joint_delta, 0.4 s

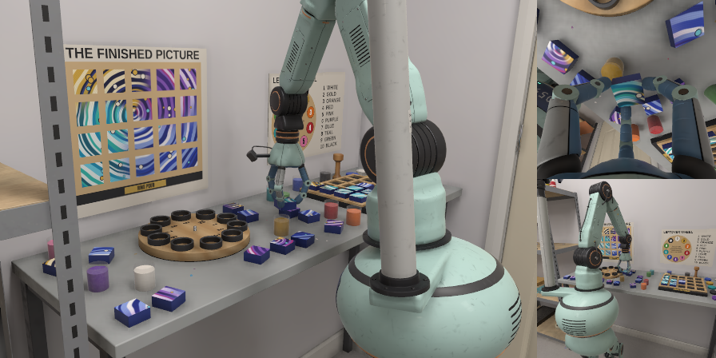R joints 25 12 130 8 32 45, 308 -147 936, -1 2 -100, 22 -97 -2, 49, tips 0 -33 146, 28 16 146, -28 15 146. Torso joints 279. Base. Camera -272 890 1297, 50 -83 -25, -85 -52 2

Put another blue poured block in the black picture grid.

R640580375502551302485t500503498i496498499m504497499
